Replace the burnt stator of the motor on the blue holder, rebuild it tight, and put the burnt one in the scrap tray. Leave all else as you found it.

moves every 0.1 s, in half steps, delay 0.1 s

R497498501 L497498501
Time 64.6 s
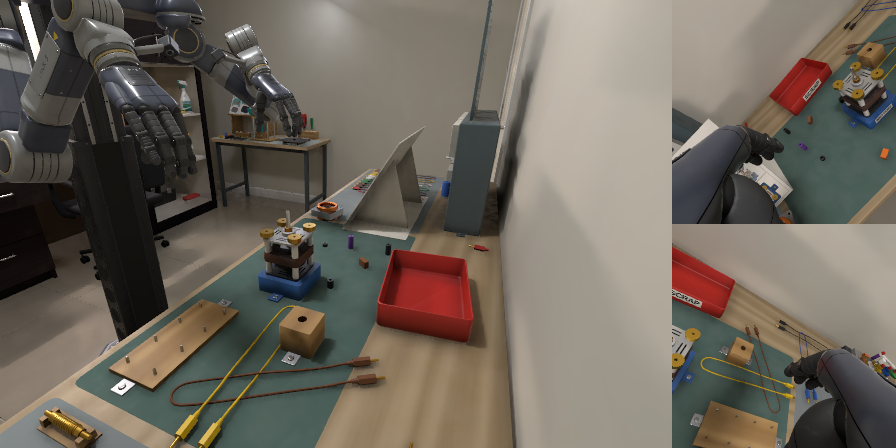C523 R435530381500600500581500442096t515488623i521606624m504606625r487607622l472604602e361535406 L461530475500600500419500558096t515512623i521394624m504394625r487393622l472396602e442520557

R487508500500508500500 L499480508
R470522501500520500500 L503454518
R460532502500530500500 L508448540
R458534501500532500500 L515464570
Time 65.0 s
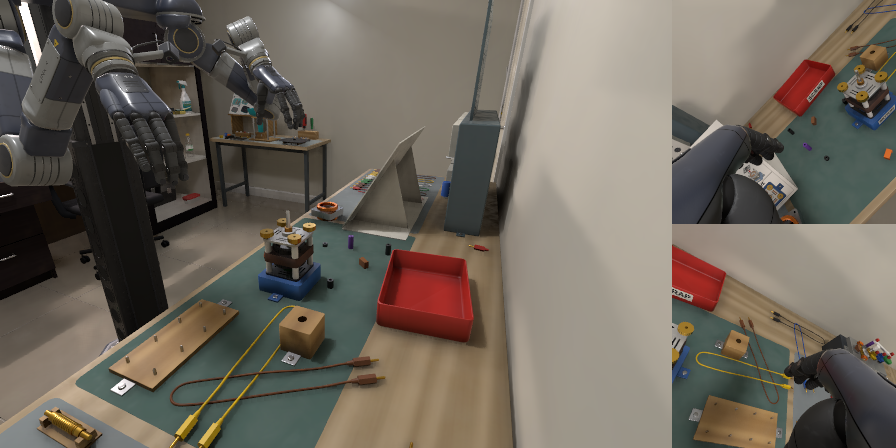C523 R432533381500600500575500434096t515488623i521606624m504606625r487607622l472604602e360537408 L462524478500600500419500558096t515512623i521394624m504394625r487393622l472396602e444517557

R458534501500532500500 L519480592e445506566
R457534503500532500500 L521490597e432512566
R458534501500532500500 L523494598
R460536500500532500500 L524496596
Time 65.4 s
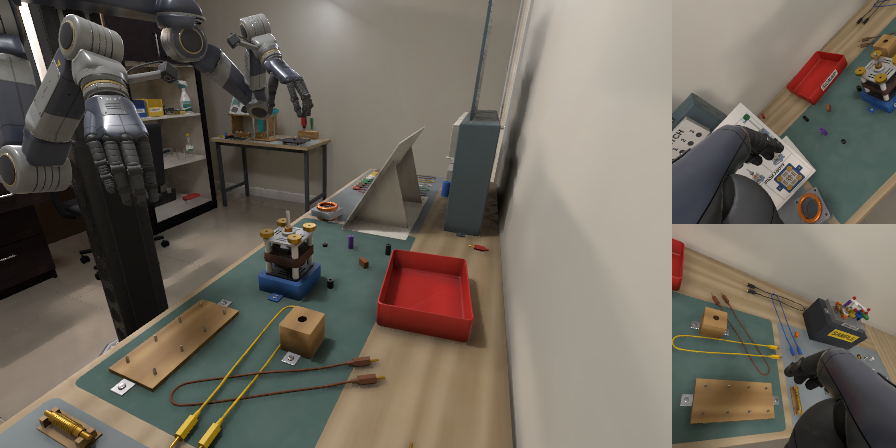C523 R423541381500600500557500418096t515488623i521606624m504606625r487607622l472604602e353543414 L467520497500600500419500558096t515512623i521394624m504394625r487393622l472396602e433518569

R463532498500530500500 L524496594
R466528500500524500500 L522496593
R477518501499516502500 L522494595e447502527
L522494595e454496525
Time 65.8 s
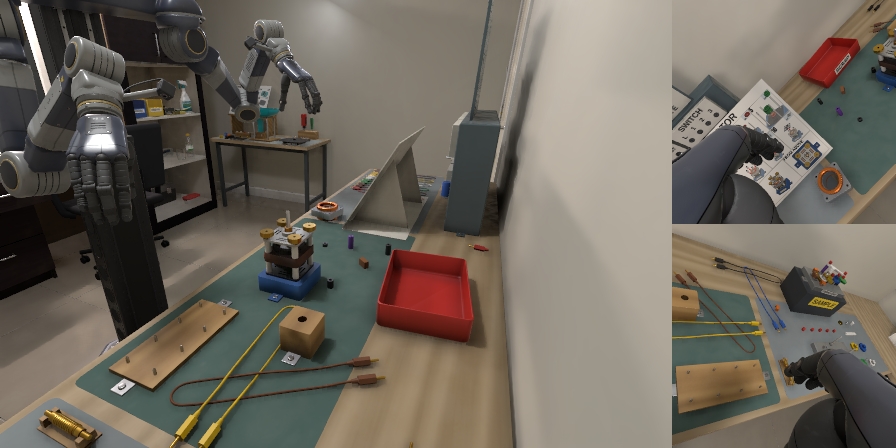C523 R415548381501600500539500408096t515488623i521606624m504606625r487607622l472604602e347546420 L472519518500600500419500558096t515512623i521394624m504394625r487393622l472396602e419522577

L520496586e465496518
L515498570e477496513
L509496543
L503496518
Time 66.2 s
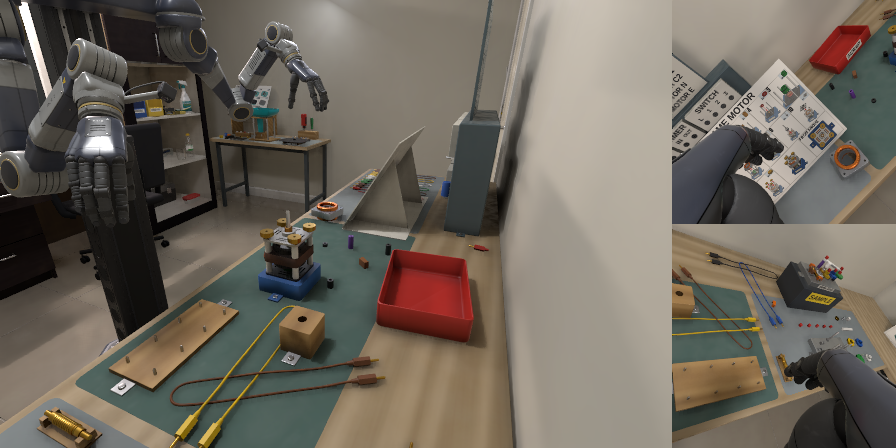C523 R415548381500600500538500407096t515488623i521606624m504606625r487607622l472604602e346546421 L476519536500600499419500558096t515512623i521394624m504394625r487393622l472396602e410521581

hold
hold
hold
hold
hold
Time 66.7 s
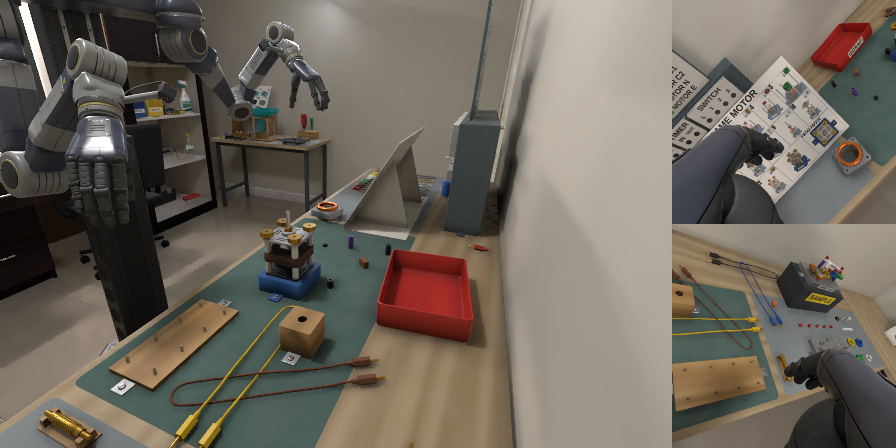C523 R415548381500600500538500407096t515488623i521606624m504606625r487607622l472604602e346546421 L477518537500600500419500558096t515512623i521394624m504394625r487393622l472396602e410521581

R496500501 L494498498
hold
R496498499
R496498499
hold
B501500500
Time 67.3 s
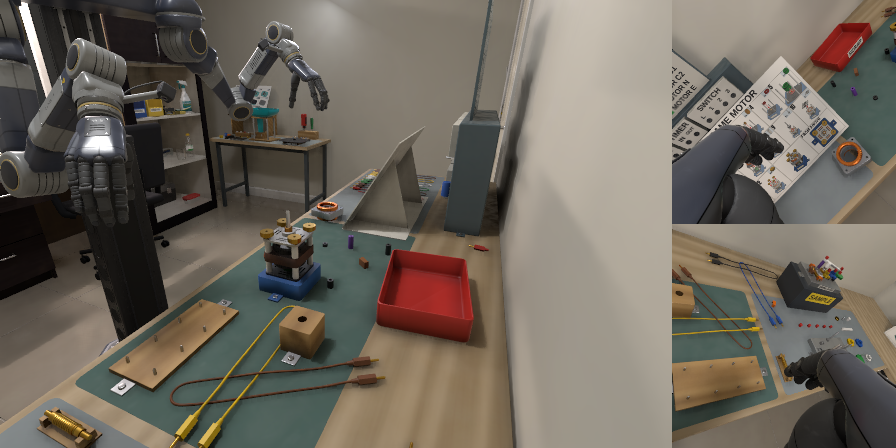C523 R415548381500600500538500407096t515488623i521606624m504606625r487607622l472604602e346546421 L476518536500600500419500558096t515512623i521394624m504394625r487393622l472396602e410521581

B507502500
B517506500
B528511500
R508504496500500500500 B538515499
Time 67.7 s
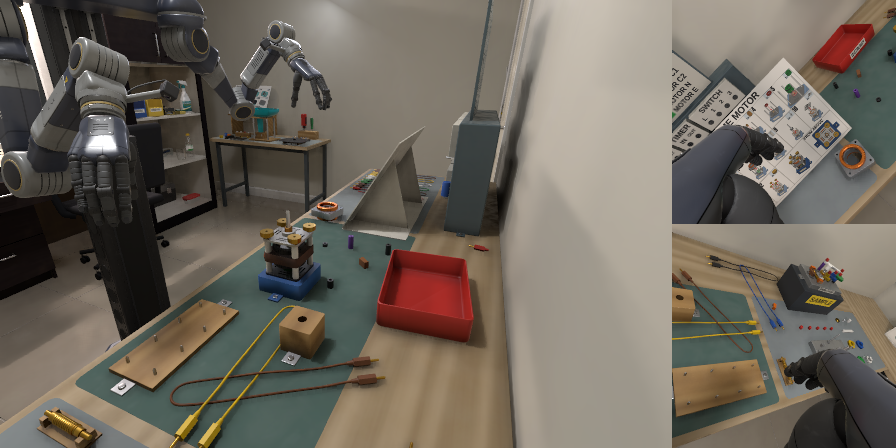C523 R418548380500600500538500407096t515488623i521606624m504606625r487607622l472604602e350546420 L480518535500600500419500558096t515512623i521394624m504394625r487393622l472396602e413521580

B546517499
B552519500
B555520500
B555520499
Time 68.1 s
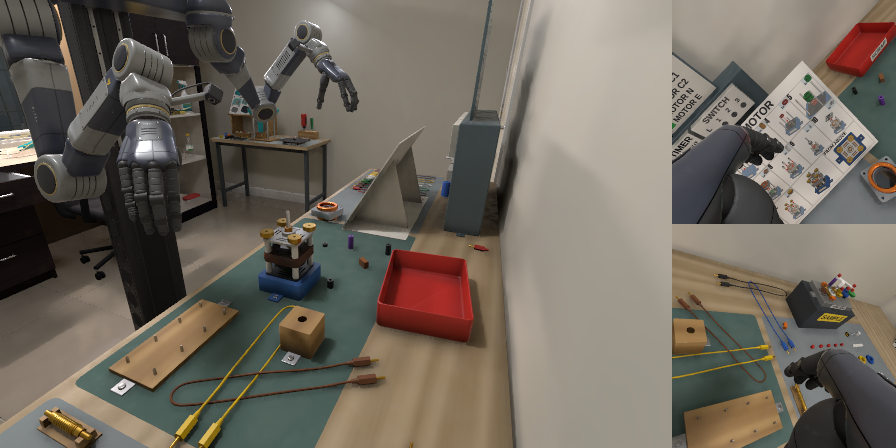C523 R441548374500600500538500407096t515488623i521606624m504606625r487607622l472604602e369547415 L503518529500600500419500558096t515512623i521394624m504394625r487393622l472396602e433521575

B552519499
B548517500
B541515500
B532512500
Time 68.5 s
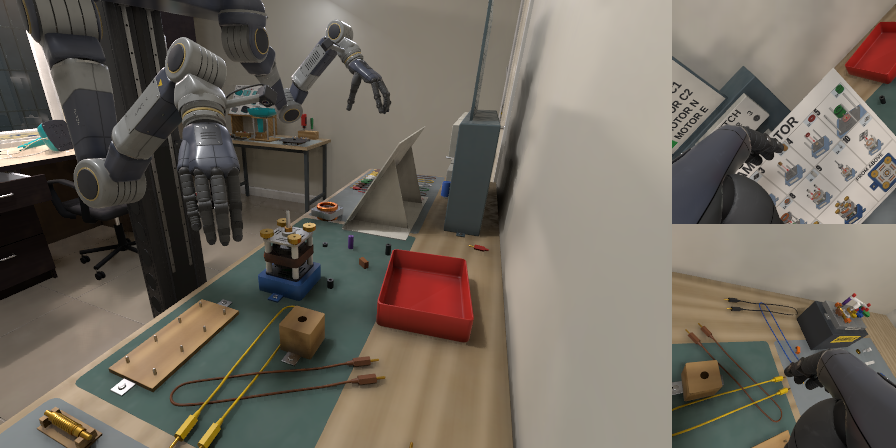C523 R464548367500600500537500407096t515488623i521606624m504606625r487607622l472604602e392547408 L526518522499600500419500558096t515512623i521394624m504394625r487393622l472396602e456521568

B522508499
B511504500
hold
hold
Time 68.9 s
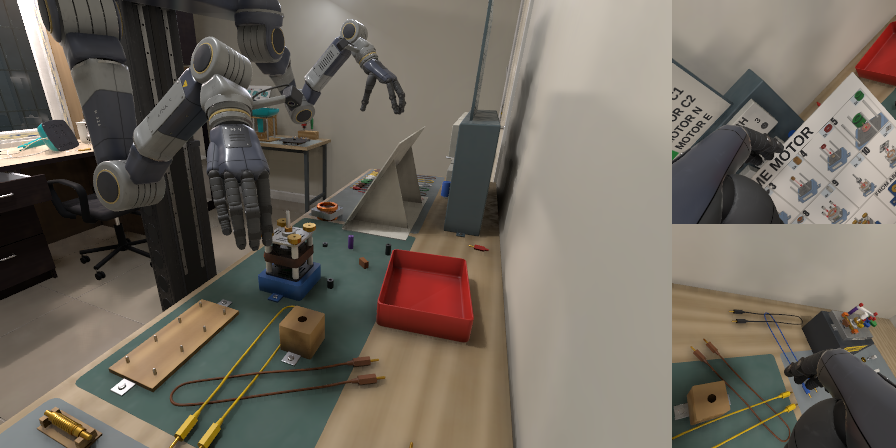C523 R472548365500600500537500407096t515488623i521606624m504606625r487607622l472604602e403547405 L534518520499600500419500558096t515512623i521394624m504394625r487393622l472396602e467521565

hold
R503500499
hold
hold
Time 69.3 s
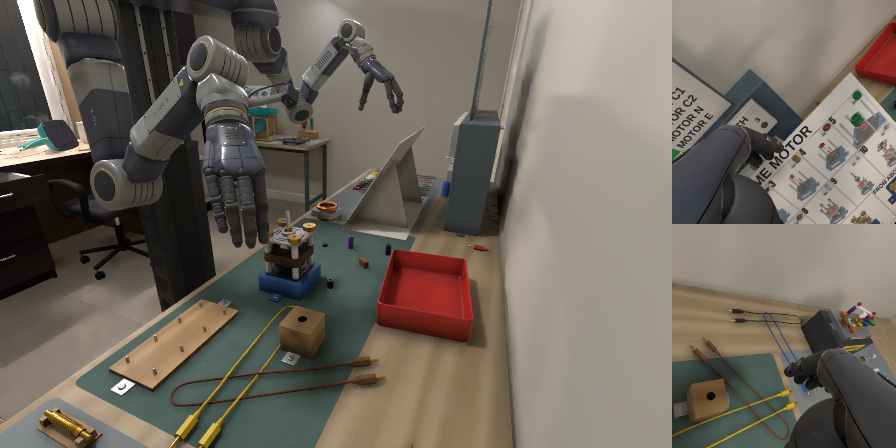C523 R471548365500600500537500407096t515488623i521606624m504606625r487607622l472604602e403547405 L533518520500600500419500558096t515512623i521394624m504394625r487393622l472396602e467521565

hold
hold
hold
hold
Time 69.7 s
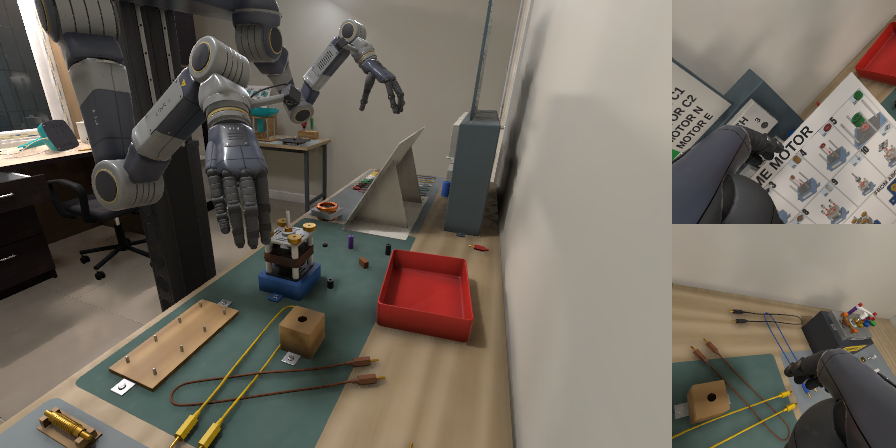C523 R472548365500600500537500407096t515488623i521606624m504606625r487607622l472604602e403547405 L533518520500600500419500558096t515512623i521394624m504394625r487393622l472396602e467521565

Rm500497500
Ri498500500m500480498r500487501l500497502
Ri496500500m500453483r500460494l502476507
Ri495500500m502445459r502440468l506444494
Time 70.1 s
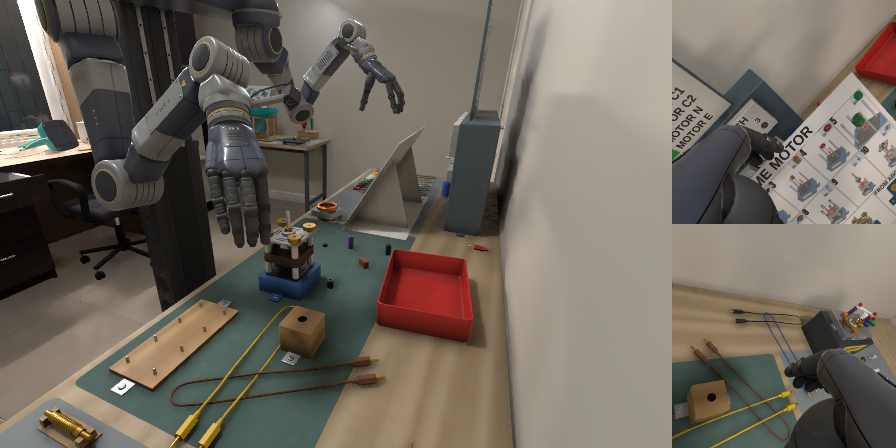C523 R472548365500600500537500407096t515488623i520606624m504592624r487598622l472602604e403547405 L534518520500600500419500558096t515512623i521394624m504394625r487393622l472396602e467521565

Rm503462455r503451451l507440465
Ri498500500m502486469r503477455l504464454
Rl501493468
Rm500500496r500500492l500501486
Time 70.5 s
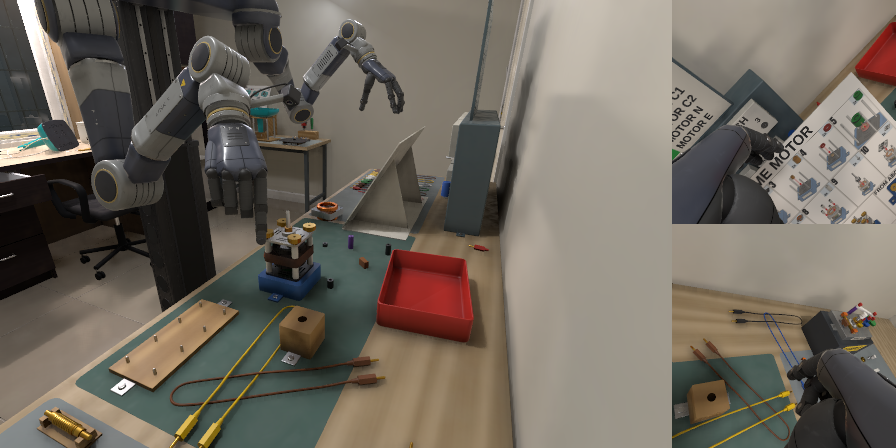C523 R472548365500600500537500407071t515488623i516605624m506544577r490540571l478538568e403547405 L534518520500600500419500558096t515512623i521394624m504394625r487393622l472396602e467521565

Rt500501500i500498500r500500497
R496502505t500510501i500490501
R495508515t500514501i500487501
R496514526t500515501i500485501
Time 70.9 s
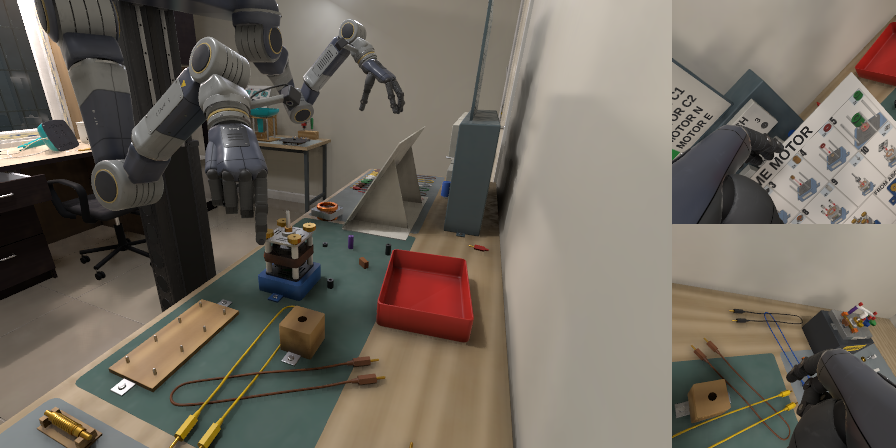C523 R471549366500600500537500407062t515494624i515598625m506544575r490540567l478539560e403547405 L534518520500600500419500558096t515512623i521394624m504394625r487393622l472396602e467521565

R494518532t500513500i500486500
R493520534t500513500i500487500
R495520536t500513500i500488500
R494520538t500510500i500495500
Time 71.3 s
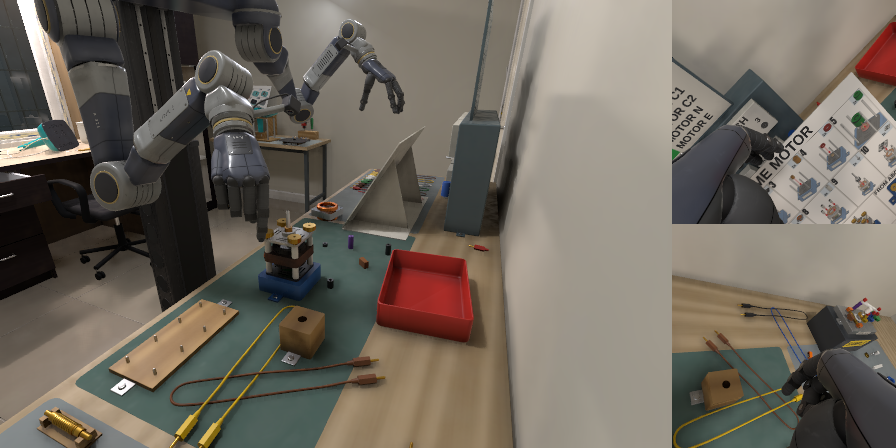C523 R471553373500600500537500407036t515511624i515580625m506544575r490540566l478539560e399548409 L534518520500600500419500558096t515512623i521394624m504394625r487393622l472396602e467521565

R494522538t500503500i500496500
R493520540t500502500
R493516540t500504499i500493499m500500499r500501499l500501499
R493512540t500499500i499500500m500499500
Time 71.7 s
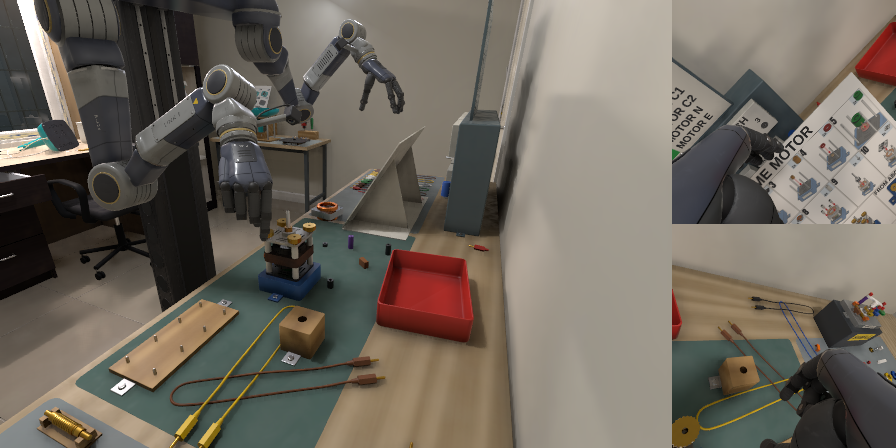C523 R470557381500600500537500407026t515518624i516575625m506544574r490540566l478539560e395549414 L534518520500600500419500558096t515512623i521394624m504394625r487393622l472396602e467521565

R493510542t500501500
R492506544t500499500
R492504544r500500501
R494502544m500501500
